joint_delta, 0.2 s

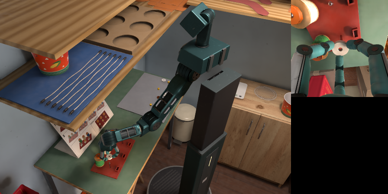R joints -85 40 67 -42 -110 -93, 190 483 995, 1 -1 -100, -96 27 -1, 30, tips 0 -21 153, 21 12 152, -20 12 152. Torso joints 793. Base. Camera -610 916 2223, 56 -50 -66, -66 -75 1

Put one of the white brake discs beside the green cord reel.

R495507462509522528485t500508497i491494497m510495496 B500500500
